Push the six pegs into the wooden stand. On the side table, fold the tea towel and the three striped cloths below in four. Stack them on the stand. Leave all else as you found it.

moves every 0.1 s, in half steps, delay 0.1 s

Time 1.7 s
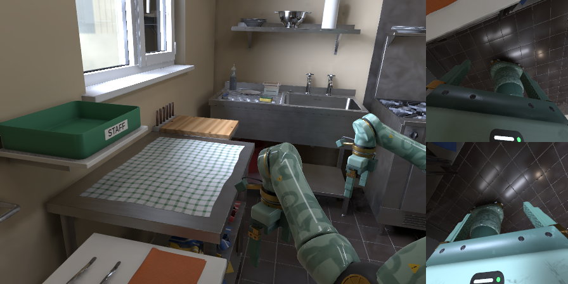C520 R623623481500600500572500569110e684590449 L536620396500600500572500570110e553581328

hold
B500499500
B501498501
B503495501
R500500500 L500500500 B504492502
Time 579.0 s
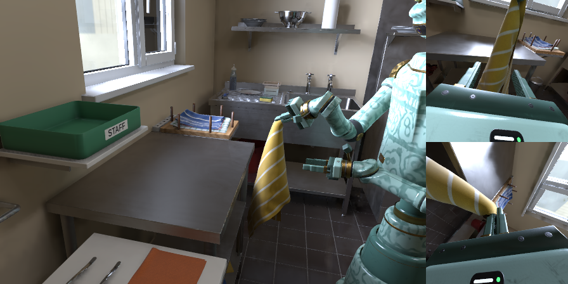C520 R565582545438545564440420500002e645593553 L592618523409508541542509591069e681614440

hold
hold
hold
hold
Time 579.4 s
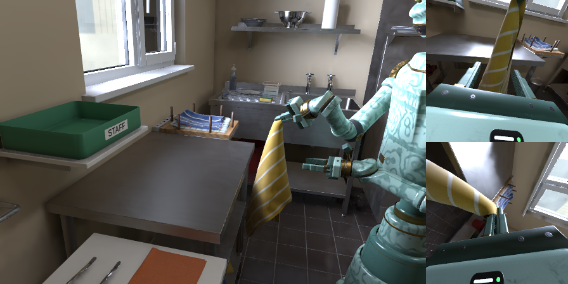C520 R565582545438545564441419500002e645593553 L592618523409507541542509591069e681614440

hold
hold
hold
hold
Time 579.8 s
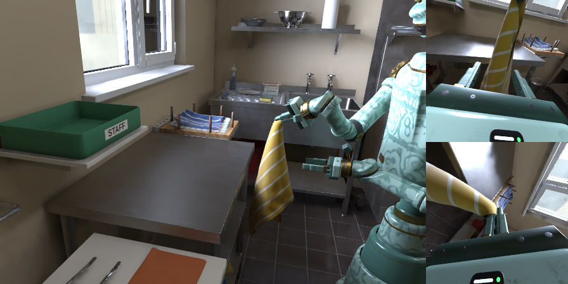C520 R565582545438545564441419500002e645593553 L592618523409507541542509591069e681614440

hold
hold
hold
hold
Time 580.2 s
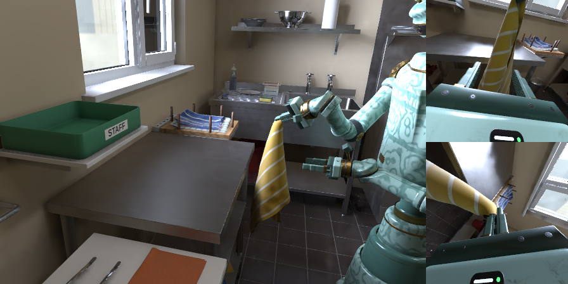C520 R565582545438545564441419500002e645593553 L592618523409507541542509591069e681614440

hold
hold
hold
hold
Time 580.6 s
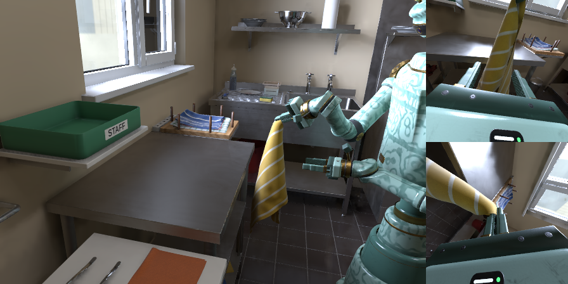C520 R565582545438545564441419500002e645593553 L592618523409507541542509591069e681614440

hold
hold
hold
hold
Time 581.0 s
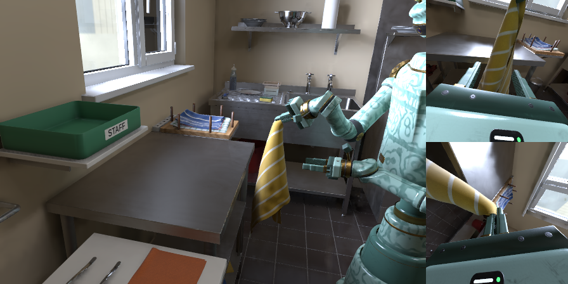C520 R565582545438545564441419500002e645593553 L592618523409507541542509591069e681614440

hold
hold
hold
hold
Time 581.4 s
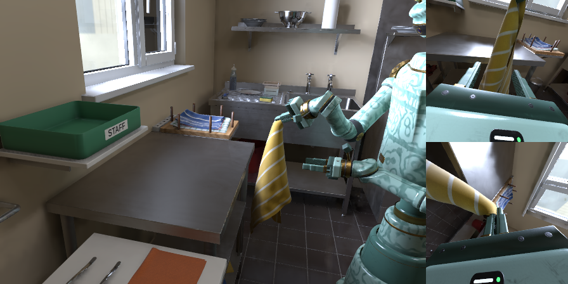C520 R565582545438545564441419500002e645593553 L592618523409507541542509591069e681614440

hold
hold
hold
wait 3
R502478504 L505500486
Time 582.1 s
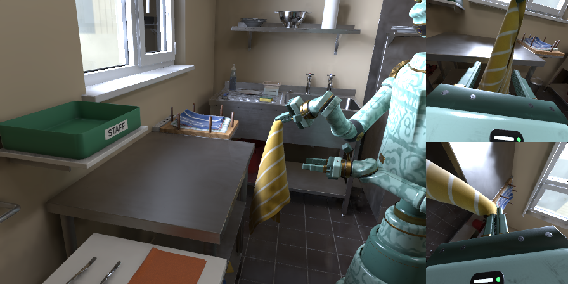C520 R565582545438545564441419500002e645593553 L592618523409507541542509591069e681614440

R504454510501500501500 L511500469499500499500
R506432514503498503500 L517500453498502496500
R506418520506498503500 L520502444498502496500
R506412525506498503500 L520502444498502496500
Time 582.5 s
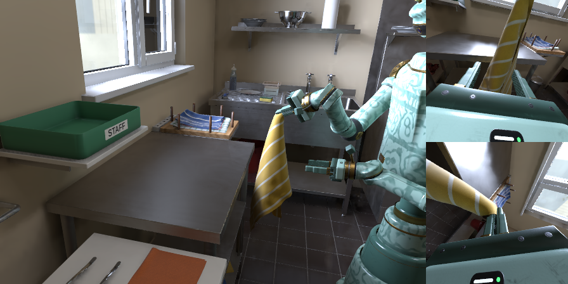C520 R566573547437545564441419499002e643591552 L594618517409509542542509590069e683613434

R506412528506500503500 L519502446497502494500
R508412530504498504500e470466505 L516502452
R508414530504498504500e470466508 L513502457498500496500
R509416534506498503500e472464506 L512502467497500494500
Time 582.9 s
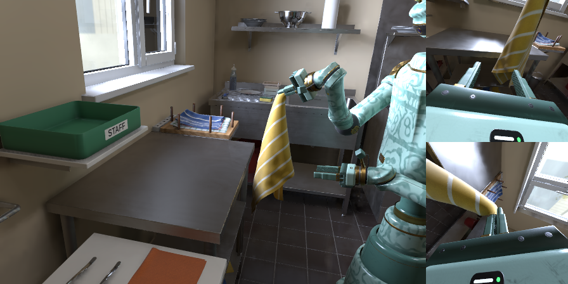C520 R567554553436541564443418495002e637585552 L598619505411513543544509589069e687608422

R508416535506498503500e472462506 L509500473497502494500
R509416537506498503500e472458509 L507500484
R508416538506498503500 L503500494499500499500
R507418542504498504500 L501500499
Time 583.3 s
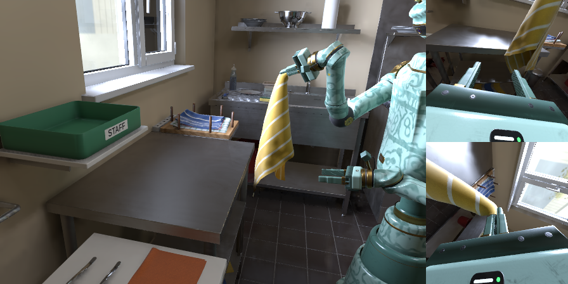C520 R569538559434538565444418492002e631576553 L599619499412517544545508589069e688605415

R507420545506498506500
R504422548507498504500
R503424549507498504500
R501424554507498504500
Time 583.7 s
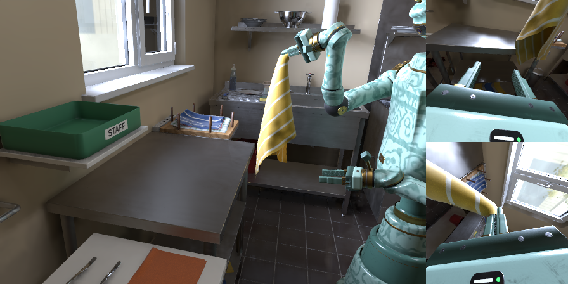C520 R570518570432534565446417487002e626566557 L600619499412517543545509589069e688605415

R500428555506498503500
R500430558506498503500
R500430558506498506500e489450555
R500438552506496506500e491454555
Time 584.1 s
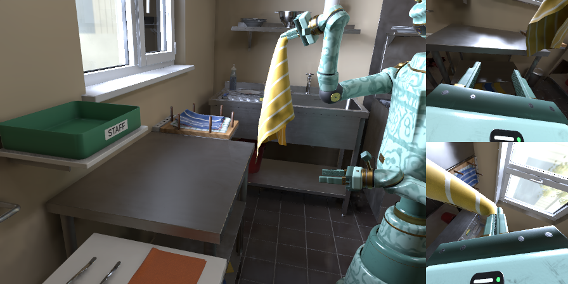C520 R570503582431530565447417483002e622555565 L600619499412517543545509589069e688605415

R500448547
R499460538504498501500
R501470528
R502484516503500503500
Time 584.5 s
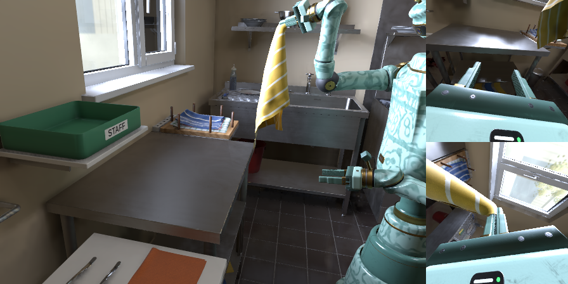C520 R570492592429528565449416480002e620546574 L600619499412517543545509589069e688605415

R502494504
hold
hold
hold
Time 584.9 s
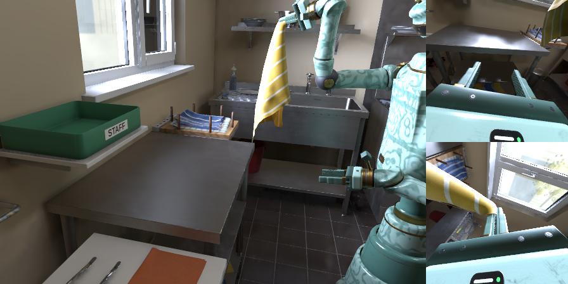C520 R570489595429526565450416478002e620544576 L600619499412517543545509589069e688605415

hold
hold
hold
hold
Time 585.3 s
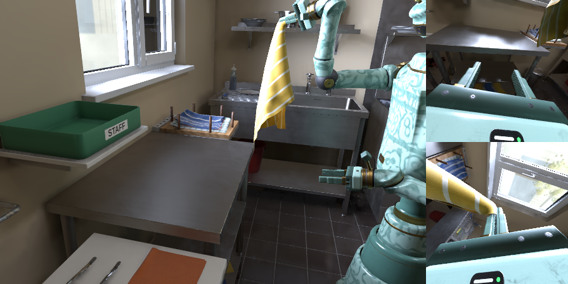C520 R570489594429526565450416478002e620544576 L600619499412517543545509589069e688605415

hold
hold
hold
hold
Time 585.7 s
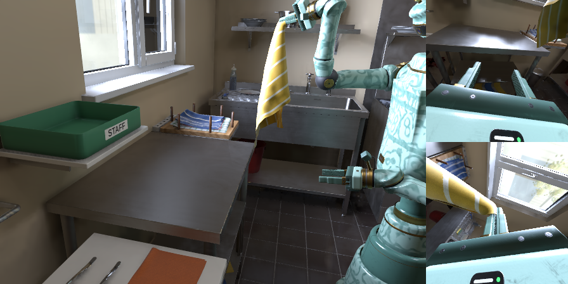C520 R570489594429526565450416478002e620544576 L600619499412517543545509589069e688605415

hold
hold
B504504500
B510510500
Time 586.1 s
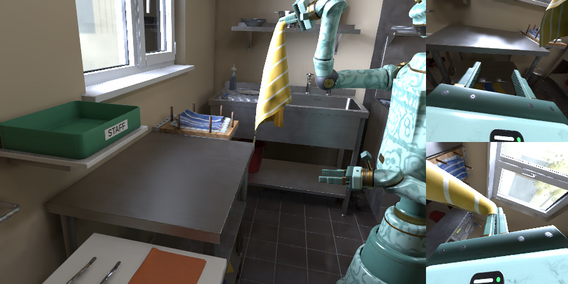C520 R570489594429526565450416478002e620544576 L600619499412517543545509589069e688605415

B515516500
B520522499
B524526499
B527529500
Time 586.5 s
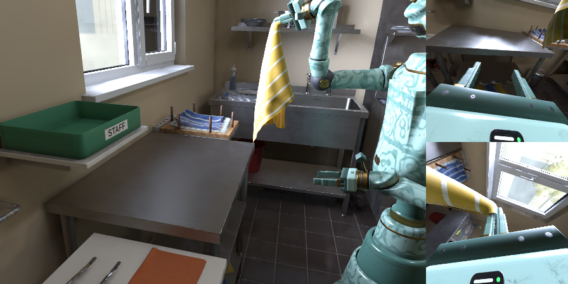C520 R562489590429526565450416478002e613544571 L592619494412517543545509589069e680605410

B528530500
B528529499
B526527499
B521523499
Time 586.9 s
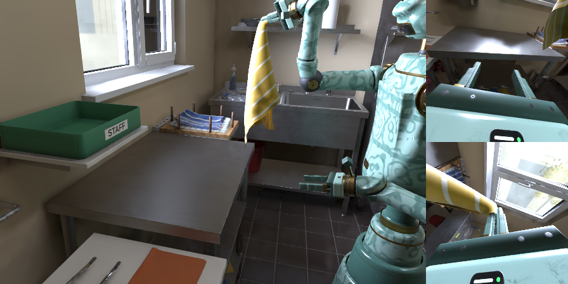C520 R548489580429526565450416478002e598544562 L577619485412517544545509589069e665605401

B517518500
B512512500
B505506500
hold
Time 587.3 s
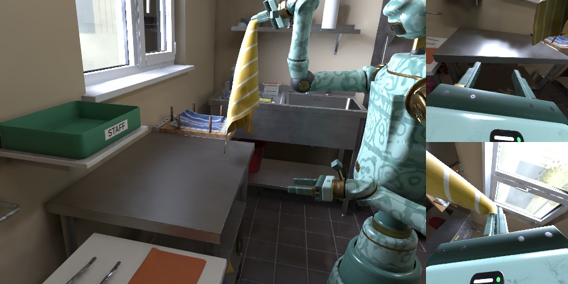C520 R538489574429526566450416478002e589544556 L568619479412517544546509589069e656605395

hold
hold
hold
hold
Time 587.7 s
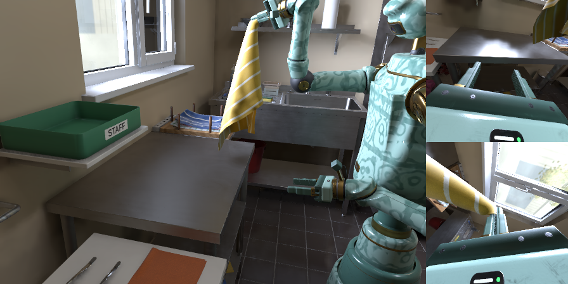C520 R539489574429526565450416478002e589544556 L568619479412517544546509589069e656605395

hold
hold
hold
hold
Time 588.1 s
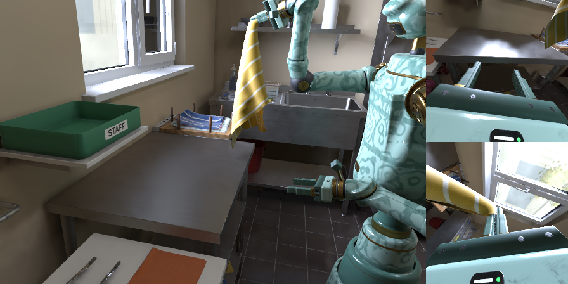C520 R538489574429526566450416478002e589544556 L568619479412517544546509589069e656605395

hold
hold
hold
hold
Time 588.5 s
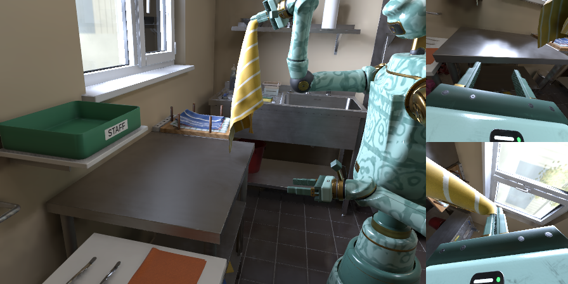C520 R538489574429526566450416478002e589544556 L568619479412517544546509589069e656605395

hold
hold
hold
hold
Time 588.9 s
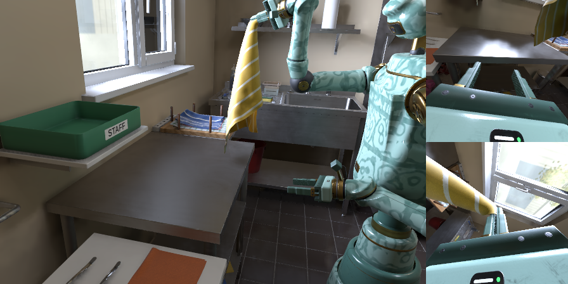C520 R538489574429526566450416478002e589544556 L568619479412517544546509589069e656605395

hold
hold
hold
hold
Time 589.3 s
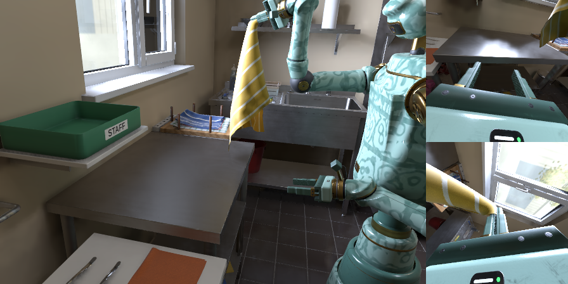C520 R538489574429526566450416478002e589544556 L568619479412517544546509589069e656605395

hold
hold
hold
hold
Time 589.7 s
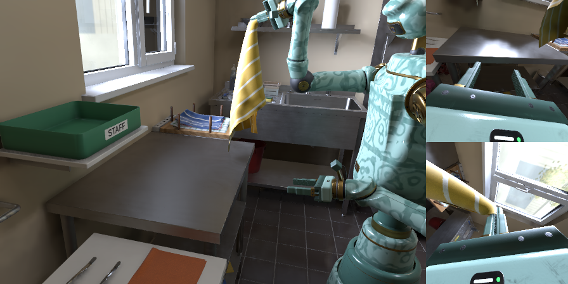C520 R538489574429526566450416478002e589544556 L568619479412517544546509589069e656605395

hold
hold
hold
hold
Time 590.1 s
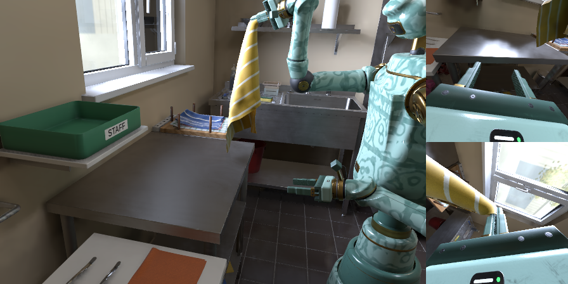C520 R538489574429526566450416478002e589544556 L568619479412517544546509589069e656605395

hold
hold
hold
hold
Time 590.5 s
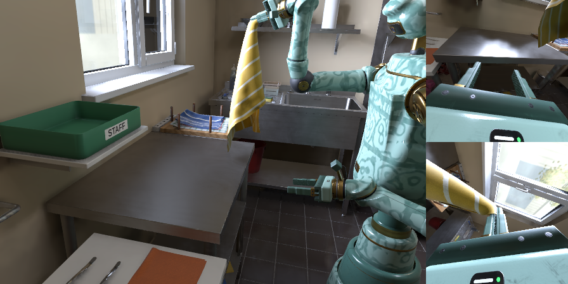C520 R538489574429526566450416478002e589544556 L568619479412517544546509589069e656605395

hold
hold
hold
hold
